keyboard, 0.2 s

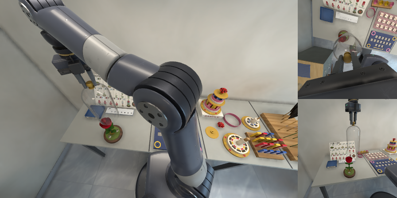R -235 278 310, 0 100 0, 92 0 40, 25. Base. Head 6 50. Camera 824, 0 77 64, 100 0 0

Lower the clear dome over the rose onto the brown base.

> a30 f16 s1 x4
